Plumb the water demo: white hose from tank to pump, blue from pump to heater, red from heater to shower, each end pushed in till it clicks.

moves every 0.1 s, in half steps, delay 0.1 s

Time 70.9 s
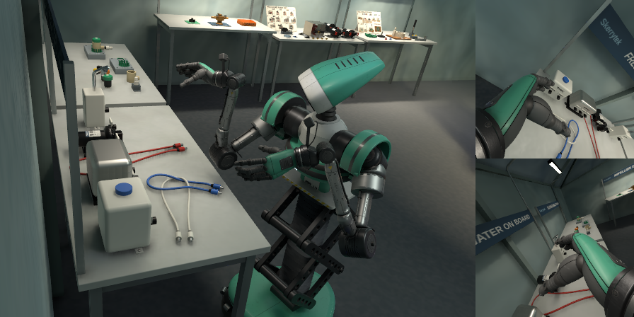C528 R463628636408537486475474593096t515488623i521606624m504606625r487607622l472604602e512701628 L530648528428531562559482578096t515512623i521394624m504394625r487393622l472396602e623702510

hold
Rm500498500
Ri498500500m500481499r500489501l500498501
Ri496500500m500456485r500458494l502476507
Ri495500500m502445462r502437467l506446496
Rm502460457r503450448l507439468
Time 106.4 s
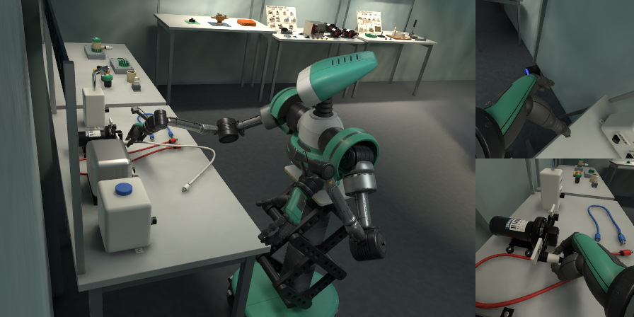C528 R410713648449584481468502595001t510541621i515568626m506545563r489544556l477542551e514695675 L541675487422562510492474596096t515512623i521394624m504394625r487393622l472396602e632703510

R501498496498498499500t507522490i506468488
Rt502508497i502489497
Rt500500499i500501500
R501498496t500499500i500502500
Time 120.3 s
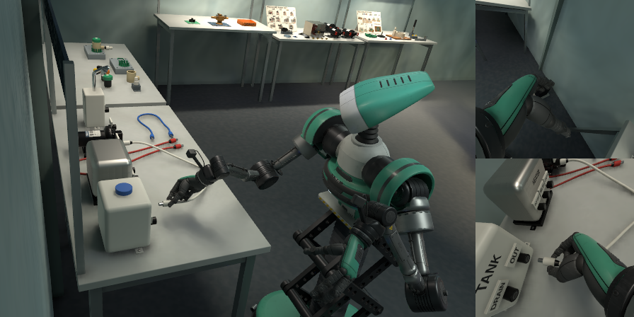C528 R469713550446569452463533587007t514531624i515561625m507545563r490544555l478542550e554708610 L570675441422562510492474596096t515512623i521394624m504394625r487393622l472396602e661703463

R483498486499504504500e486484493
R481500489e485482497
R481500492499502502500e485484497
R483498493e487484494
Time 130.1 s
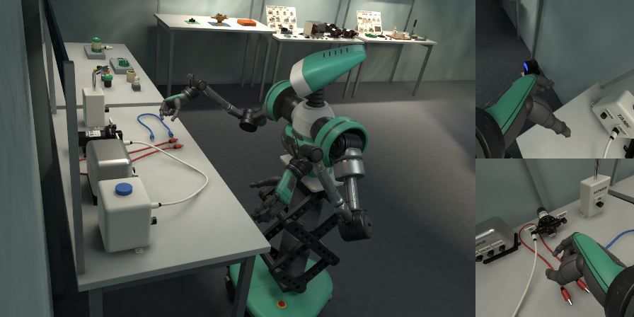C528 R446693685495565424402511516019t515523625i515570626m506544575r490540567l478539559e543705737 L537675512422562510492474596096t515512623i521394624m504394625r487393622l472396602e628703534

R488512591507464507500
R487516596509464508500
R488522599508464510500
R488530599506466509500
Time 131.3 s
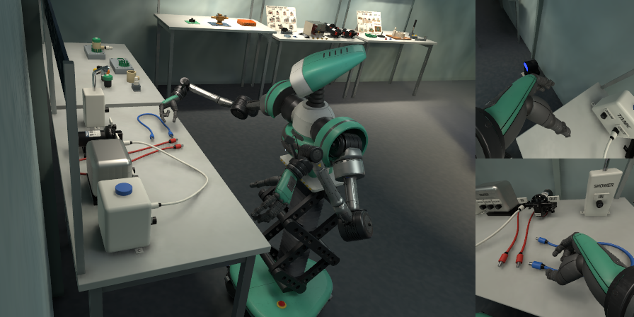C528 R443716728523573436406500466019t515523625i515570626m506544575r490540567l478539559e531691740 L537675512422562510492474596096t515512623i521394624m504394625r487393622l472396602e628703534

hold
hold
R506512480500498500500t500501500i500499500
R513524460500496500500t501507499i501493499m500500499r500500499
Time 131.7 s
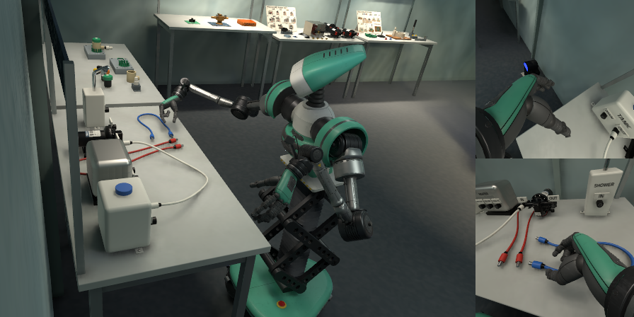C528 R443716728523573436406500466019t515523625i515570626m506544575r490540567l478539559e531691740 L537675512422562510492474596096t515512623i521394624m504394625r487393622l472396602e628703534

R515532454500496500500t500503500i500498500m499500500
R514532459t501508498i501493498m500500499r500500499
R512534469500498500500t500498500i500502500m500500501
R506532480i499502500
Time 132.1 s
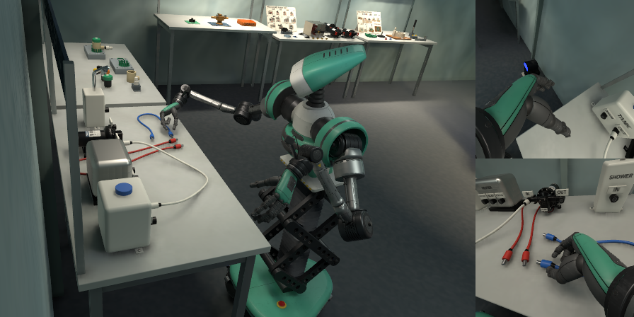C528 R446723719524573437407500464010t516529624i516564624m506544574r490540566l478539559e535698739 L537675512422562510492474596096t515512623i521394624m504394625r487393622l472396602e628703534

R502528489
R502522494
R502512497m500500499
Rt499501500
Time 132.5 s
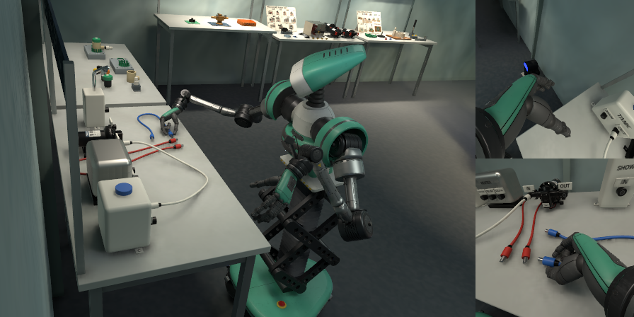C528 R446728717525573436407500464015t516526624i515567625m506544575r490540566l478539559e536700737 L537675512422562510492474596096t515512623i521394624m504394625r487393622l472396602e628703534

Rt499506499i500496499m500500498
Rt500511498i502490498m500500497r500500497l501500497
Rt500517496i502484496m500500497
Rt501523492i503479492m500500497r500500497
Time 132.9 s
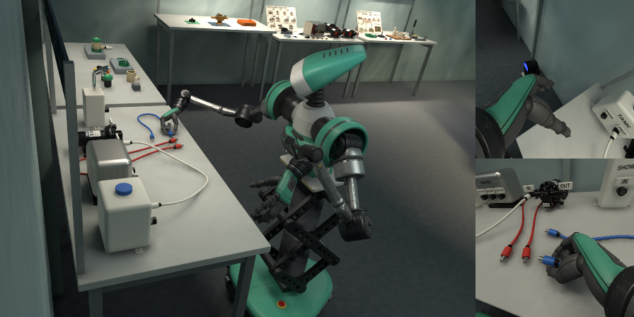C528 R447728717525573437407500464007t517531623i516563624m506544572r490540564l479539558e537701737 L537675511422562510492474596096t515512623i521394624m504394625r487393622l472396602e628703534

Rt501524491i504477491m500500497r500500497l501501498
Rt501524491i504477491m500500497l501501498
Rm500500497r500500497l500500498
Rm500500497r500500497l500500498
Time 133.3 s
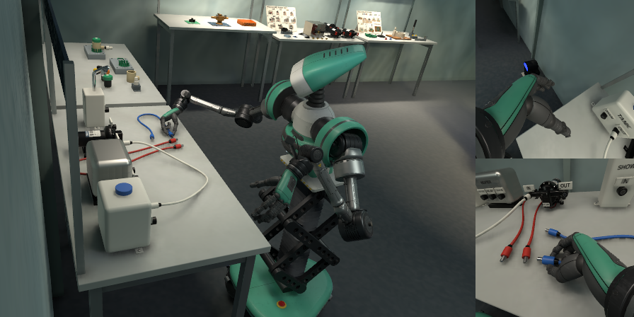C528 R447728717525573437407500464005t517533623i517562624m506544568r490540560l479540554e537701737 L537675512422562510492474596096t515512623i521394624m504394625r487393622l472396602e628703534

R502502501t501524490i503476490m500500497l500500498
R501496503
R502486501i499476490m500500497r500501498l500501498
R500470500i489481492m500501498
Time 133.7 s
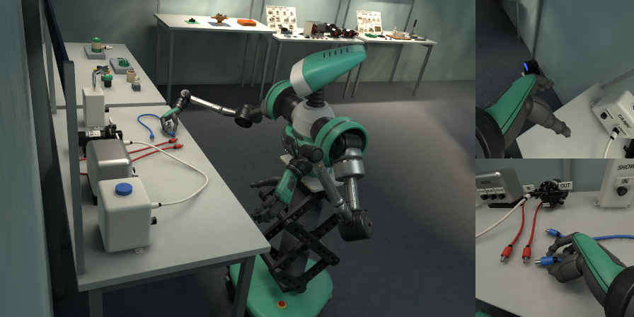C528 R447727717525573437407500464003t514533623i531558624m507544565r490540558l479540553e537701737 L537675511422562510492474596096t515512623i521394624m504394625r487393622l472396602e628703534

R500458500t504517494i487490496m500501498
R500450500t505509498i491494498m500501499r500501499l500501499
R502452501t505511498i500489497
R502462501r499501499
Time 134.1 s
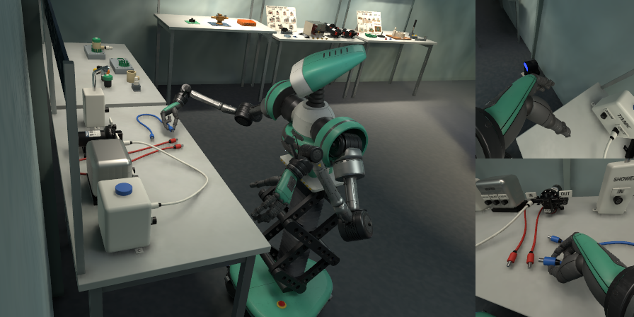C528 R447719717525573437407500464007t514532624i516563625m507545563r490541557l478541551e536699739 L537675512422562510492474596096t515512623i521394624m504394625r487393622l472396602e628703534

R500474500t502512497r499501499
R500488500
hold
hold
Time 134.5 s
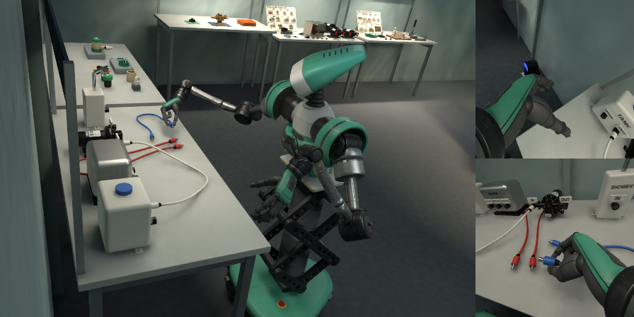C528 R447714717525573437407500464007t514532624i515563625m507545562r490542556l478542551e536697740 L537675512422562510492474596096t515512623i521394624m504394625r487393622l472396602e628703534

R502474497500510500500t502514495i502485495r500501500
R507446493497522501500t502516494i502483494
R511426491494530498500i503483494
R513420492488532496500t502516495
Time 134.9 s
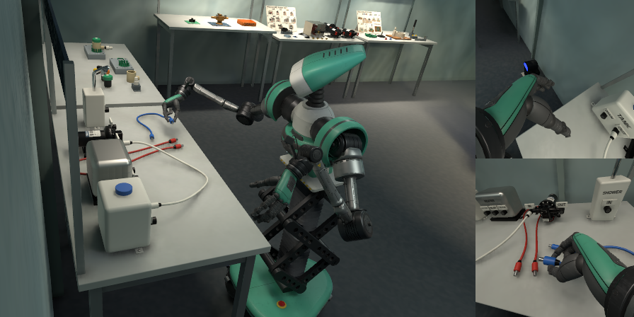C528 R448705716517572433403500476006t514533624i515563625m507545562r490543556l478542551e540699741 L537675512422562510492474596096t515512623i521394624m504394625r487393622l472396602e628703534

R510420492480530494500
R510426492473528493500
R511426488470528494500t503521493i503479492
R512422482472526495500t502517495i502483494
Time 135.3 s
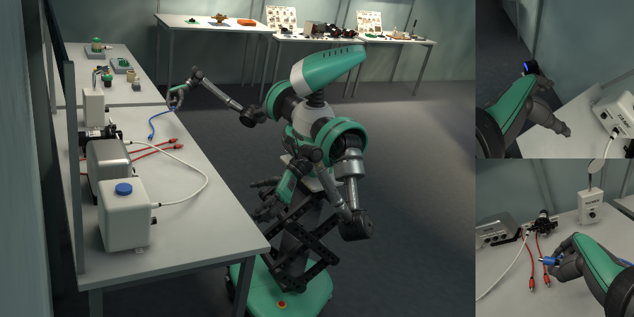C528 R449690714505561421400502495006t514532624i516562625m507545562r490543556l478542551e543701741 L537675512422562510492474596096t515512623i521394624m504394625r487393622l472396602e628703534

R518420464473524496500i503483494
R520422443476522496500e511512495
R522438418485520494500t503521492i504479492
R523456404495516494500t503524490i504476490
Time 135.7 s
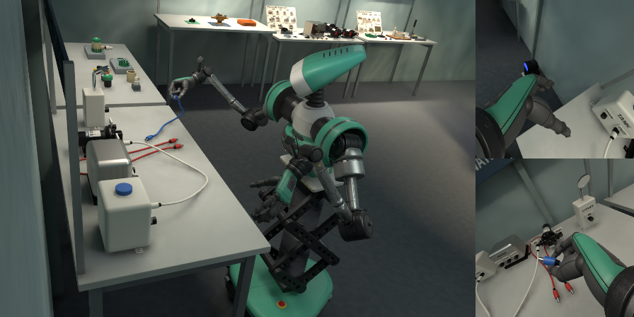C528 R452674704492546412401505512006t514532624i516562625m507545562r490543556l478542551e546705740 L537675512422562510492474596096t515512623i521394624m504394625r487393622l472396602e628703534

R524476395497514493500t504528488i505472487
R523486392497512493500t504531486i506469485
R523488392497510493500t505534484i507466482
R523488392497508493500t505535482i507465481
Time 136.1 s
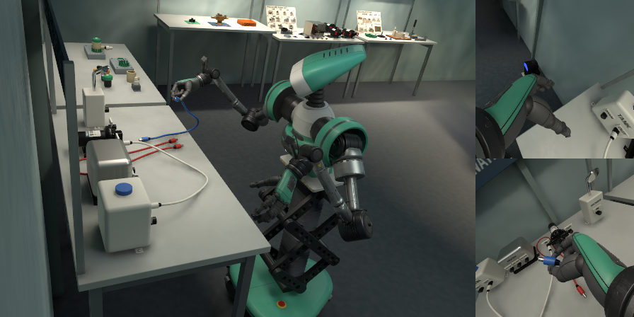C528 R457669682485545412403510522005t514533624i516562625m507545562r490543556l478542551e546705739 L537675512422562510492474596096t515512623i521394624m504394625r487393622l472396602e628703534

R523488392498508492500t506535483
R523488392498508492500
R523488392497508493500
R522490394497508493500
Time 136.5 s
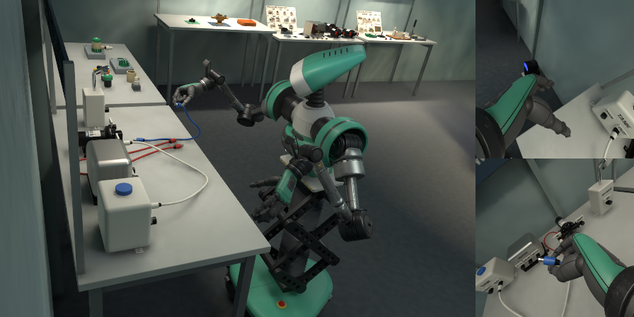C528 R461666659482545413405516527005t514534624i516562625m507545562r490543556l478542551e539700740 L537675512422562510492474596096t515512623i521394624m504394625r487393622l472396602e628703534

R522488394496508492500
R523488392496510492500
R523490392496512492500
R523492392497512493500t506532485i506467484
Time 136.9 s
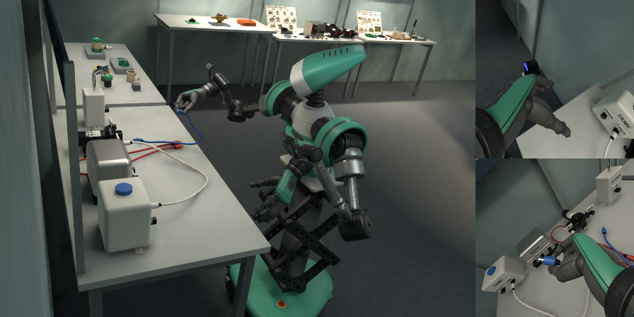C528 R466664636479544413408521533005t514534624i516562625m507545562r490543556l478542551e525694732 L537675512422562510492474596096t515512623i521394624m504394625r487393622l472396602e628703534

R518502393497514493500t504525490i504474489m500500499r500501499
R510520400497518493500t503517494i502482493m500501499l500501499
R494548431497526493500t503515495i502483494
R479570466499532494500
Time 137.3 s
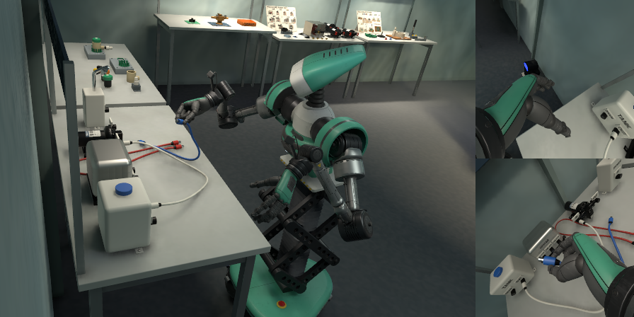C528 R469666615470544415414527544006t514533624i515562625m507546562r490544555l478542550e513694711 L537675511422562510492474596096t515512623i521394624m504394625r487393622l472396602e628703534

R473574496503536492500t503516495m500499501l500499501
R473564511508536488500
R473558515510536485500t503521492i503480492e496502471
R474558513511536484500t503519493i503482493l501500500
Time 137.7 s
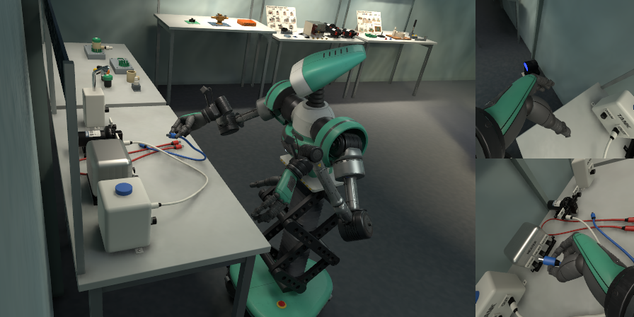C528 R462681615453549427430530565006t514532624i515562625m507545562r490544555l477542551e514699702 L537675512422562510492474596096t515512623i521394624m504394625r487393622l472396602e628703534

R473558515511536484500t503517494i503483494
R471560514510534482500
R461568514509532480500
R449576514509526480500e499500470
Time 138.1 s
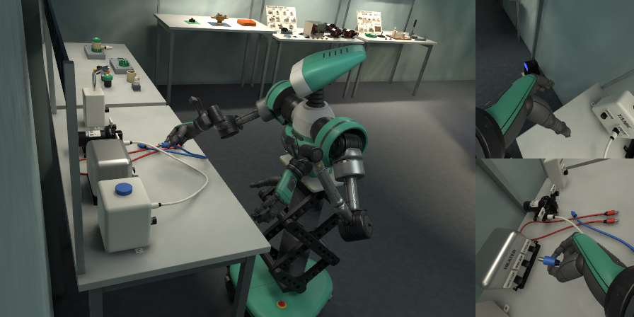C528 R456694618443560444453532582006t514532624i516562625m507545562r490544555l478542550e514700695 L537675511422562510492474596096t515512623i521394624m504394625r487393622l472396602e628703534

R439574507507516483500t502519494i503481493r500499500e498496479
R438564498504506488500t503522492i504478491e497494483
R445546491502500494500t504526490i505474489
R457530488t504529487i505471486
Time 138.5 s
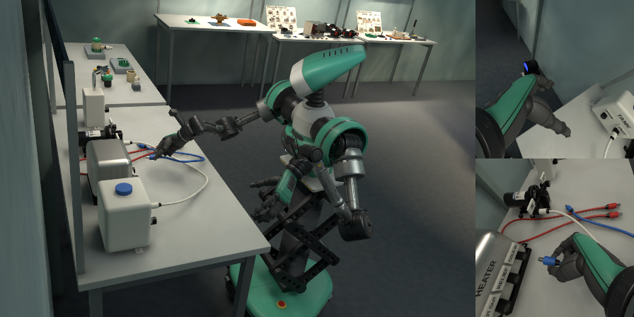C528 R443710619445569453465532588006t514533624i516562625m507545562r490543555l478542550e514700690 L537675512422562510492474596096t515512623i521394624m504394625r487393622l472396602e628703534

R475512490t505533485i506468484
Rt505536482i507465481
R500498500t505533485i506468484
Rt504525490i504475489m500501499r500501500
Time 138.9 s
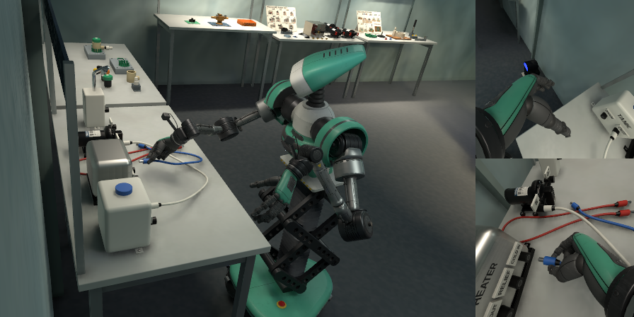C528 R439713618446569452464532588005t513533624i516562625m507545562r490543555l478542550e513699688 L537675511422562510492474596096t515512623i521394624m504394625r487393622l472396602e628703534

Rt504517494i503482493r500501499
Rt504516495i502483494
Rm500500501
Ri501483494r500500501
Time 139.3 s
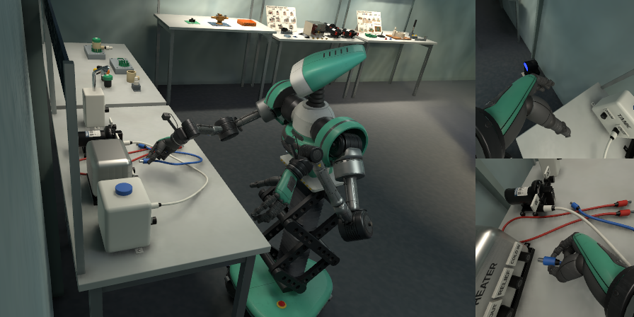C528 R439713618446569452464532588006t514532624i517562625m507546561r490544555l478542550e513699688 L537675512422562510492474596096t515512623i521394624m504394625r487393622l472396602e628703534

hold
R498498499
R493498495502504497500
R487496491503508495500
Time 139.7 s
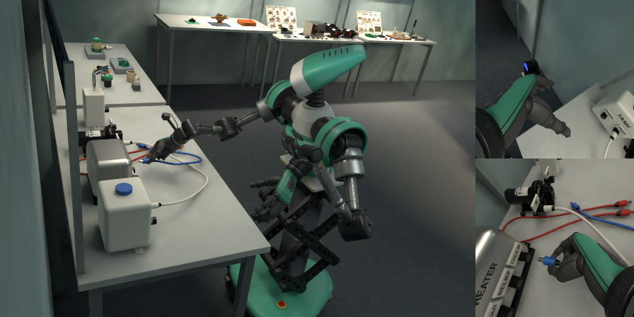C528 R439713618446569453465532588007t514532624i516562625m507546562r490544556l478542550e513699688 L537675512422562510492474596096t515512623i521394624m504394625r487393622l472396602e628703534

R484496489503510492500
R482498488504510491500
R482498490503508492500
R484498491
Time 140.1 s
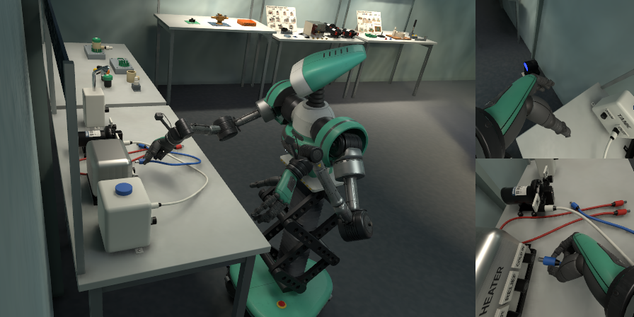C528 R435712615447574459473532591007t514532624i516562625m507546562r490544556l478542550e511694679 L537675511422562510492474596096t515512623i521394624m504394625r487393622l472396602e628703534

R486498493500502500500
R485498494
R487498491502500501500
R488496489504500501500
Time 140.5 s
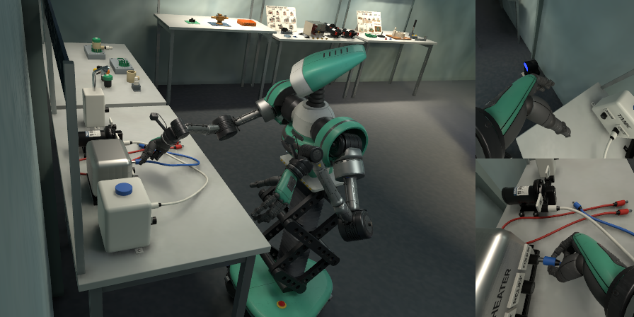C528 R432712614447574459474532591007t514532624i516562625m507546562r490544556l478542550e511693677 L537675512422562510492474596096t515512623i521394624m504394625r487393622l472396602e628703534

R490496486506500502500t505519493i502482493
R490496483508500506500t506523492i503478492
R488498479516500509500t507526490i505474489
R486498478523500513500t507527488i506469486
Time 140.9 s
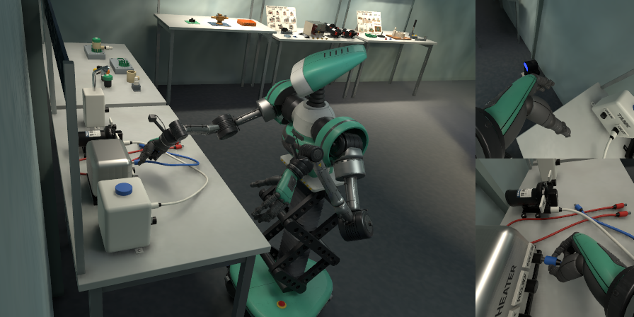C528 R431712612445576464474526593005t513535623i515564625m507546562r490544556l478542550e511690673 L538674512422562510492474596096t515512623i521394624m504394625r487393622l472396602e628703534

R485500475529498515500t506530486i507466484
R484504474532498517500t507532484i508462481
R487504474534498518500
R488504475534496518500t507529485
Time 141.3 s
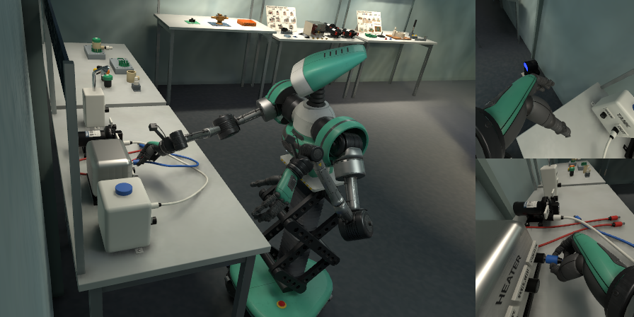C528 R430712611438576481474502597002t512540622i514568626m507546562r490544556l478542550e512687666 L538674512422562510492475596096t515512623i521394624m504394625r487393622l472396602e628703534

R487506476535496517500
R486506478530496516500
R485502483507496505500
R482496488480494494500e488492514
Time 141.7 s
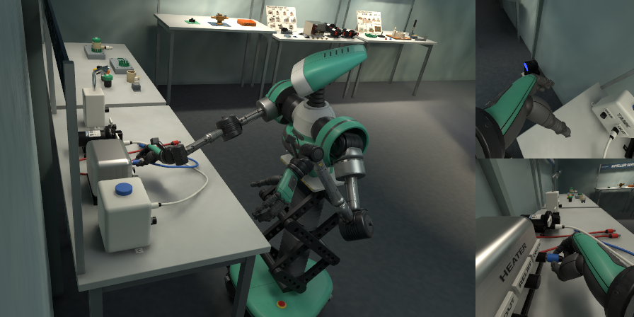C528 R429713610431572497475480595000t511544620i514572626m507546562r490544556l478542550e514684657 L538674512422562510492475596096t515512623i521394624m504394625r487393622l472396602e628703534

R482494490466494486500e481496531
R483494493466494486500
R488496492477496491500
R491496489
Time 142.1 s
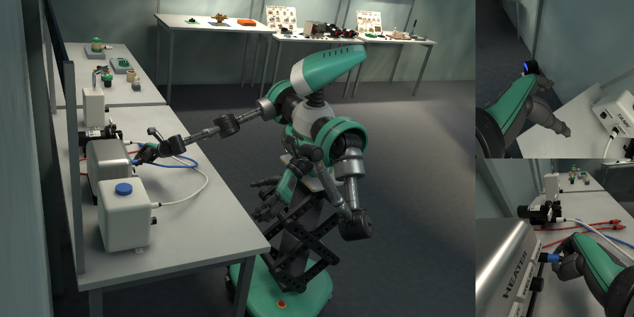C528 R428712610437576482473501596000t510543620i514571626m507546562r490544556l478542550e512684662 L537674512422562510492474596096t515512623i521394624m504394625r487393622l472396602e628703534

hold
hold
R497498493
R503498499
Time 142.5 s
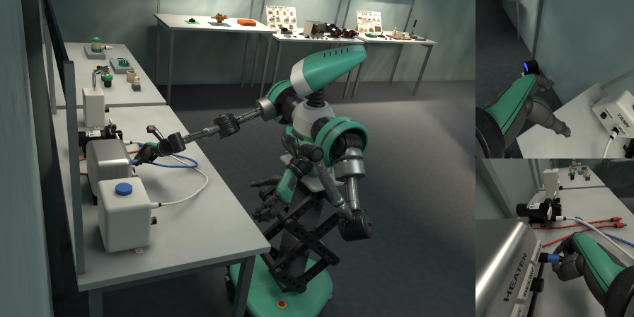C528 R428712610438576481474502596000t510543620i514571626m507546562r490544556l478542550e511685664 L537674512422562510492474596096t515512623i521394624m504394625r487393622l472396602e628703534

R503498499
hold
hold
Rt508525487
Rt507516493i506466487m500499503r500499501l500499501
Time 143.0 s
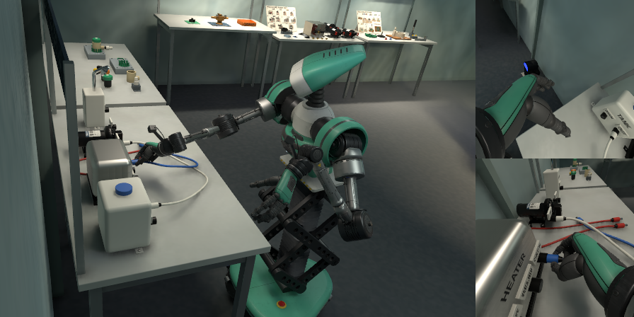C528 R428712610438576480473503596001t511542621i514570626m507546562r490544556l478542550e511686665 L537674512422562510492474596096t515512623i521394624m504394625r487393622l472396602e628703534

Rt505497501i503484496m500499506r500497506l501499503
R501498496t504484503i500499499m500498508r500498506l501498507
Rt504482503i500501499m500500506l500498505
Rt502484502m499501504r500500502l500499503
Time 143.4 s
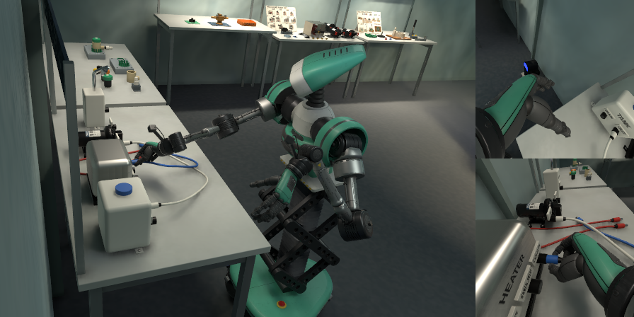C528 R428712610438576480473503596010t514532623i515570626m507544570r490541562l479540555e511686665 L537674512422562510492474596096t515512623i521394624m504394625r487393622l472396602e628703534

Rt500494501i500499500m500500502r500500502l500500502
Rm500500502
R504494501t500501500i500496500r500500502l500500502
R517478507t500501500i501495499m500500502
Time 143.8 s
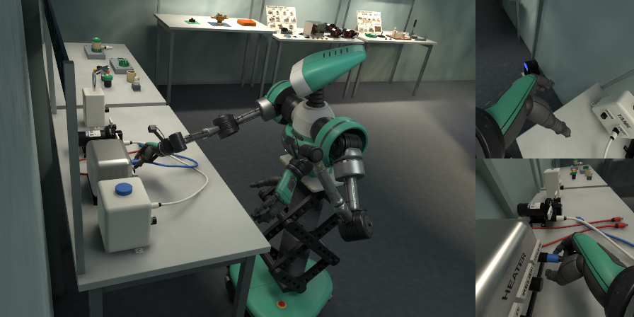C528 R428712610438576480472503596022t515522625i514574626m506544573r490541564l478539558e511686665 L537675512422562510492474596096t515512623i521394624m504394625r487393622l472396602e628703534

R533458515i501494499r500499501
R539442534495508504500r500499501l501500501
R536440554489518509500i500499500r500499501
R521456568486526513500i500501500
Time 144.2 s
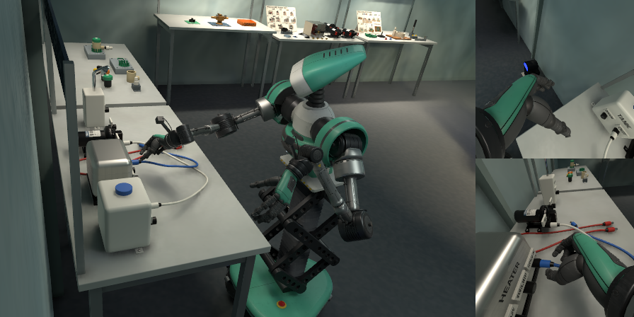C528 R435703614435574480475505597018t515523625i515569625m507544574r490540565l479539559e510687670 L537675511422562510492474596096t515512623i521394624m504394625r487393622l472396602e628703534

R509472572485528514500e506528533
R502486572485528511500e532560503
R501494569486530510500e546568483
R503500570487532505500e547558474
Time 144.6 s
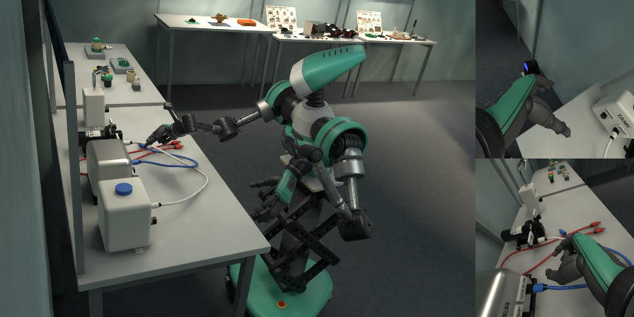C528 R436697631425565486496516599019t515523625i516570625m507544574r490540566l479539560e514698675 L537675512422562510492474596096t515512623i521394624m504394625r487393622l472396602e628703534

R501500573487534505500e541542472
R500504578486534500500e538532470
R499504579483532496500e532520468
R499512582481530489500e524514473
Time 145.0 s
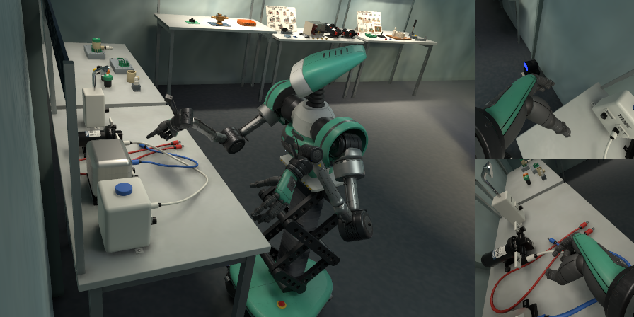C528 R436697647423564497518527595019t515523625i516570625m506544574r490540566l479539560e522705670 L537675512422562510492474596096t515512623i521394624m504394625r487393622l472396602e628703534

R500524585480530486500e516510480
R497544575482524488500e513510492
R492560560484518489500
R489564541488512492500
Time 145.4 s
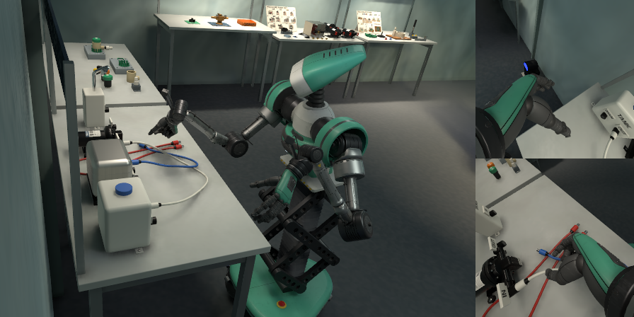C528 R436706663429571500537537586019t515523625i516570625m507544574r490540566l479539560e525708668 L537674511422562510492474596096t515512623i521394624m504394625r487393622l472396602e628703534

R487556525
R490534510
R496514502
hold
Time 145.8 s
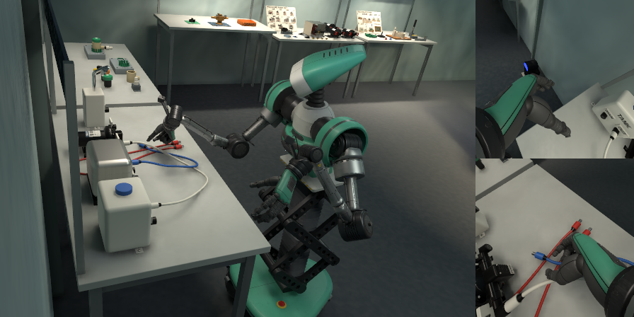C528 R434714666430572501540538584019t515523625i516570625m506544574r490540566l479539560e527710669 L537675512422562510492474596096t515512623i521394624m504394625r487393622l472396602e628703534

R500498500
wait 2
R482512512503500499500t500503500i500498501
R466524525504500498500t500509498i500494499m500500499l500500499
R458534532504498498500t500502500i500499500m500499500l500499500
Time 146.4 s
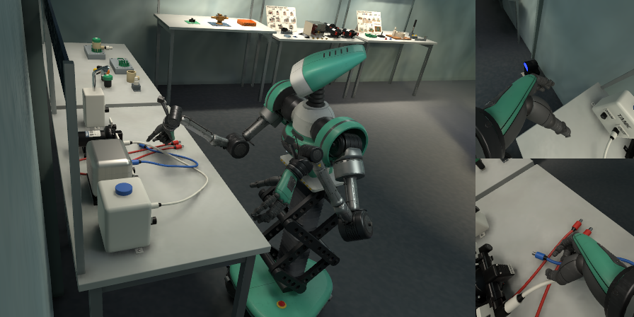C528 R432715667430572501540537584018t515523625i516570625m506544574r490540566l479539560e526709670 L537675511422562510492474596096t515512623i521394624m504394625r487393622l472396602e628703534

R461534529504498498500i499500500l500499500
R472534520l500500501
R482532512l500501500
R490528508
